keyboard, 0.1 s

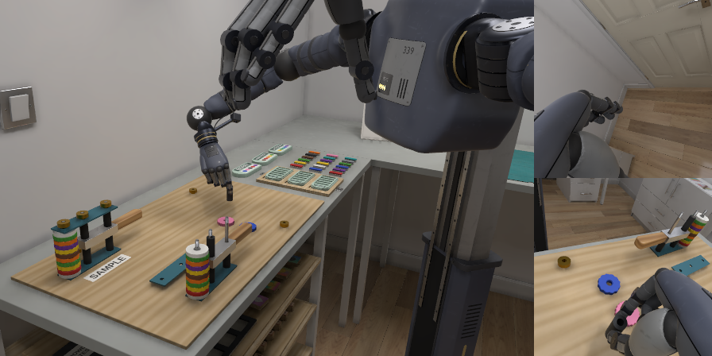R -89 483 1206, 30 95 6, 23 -1 -97, 4, tips 15 32 124, 16 59 126, 6 44 64, -10 41 57, -21 40 52. L 33 61 380, 0 100 0, 96 0 29, 96, tips 15 12 123, 21 -106 124, 4 -106 125, -13 -107 122, -28 -104 102. Camera 1423, 1 35 94, 100 -4 0

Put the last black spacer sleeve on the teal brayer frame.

R> d2 r8 s22 x4
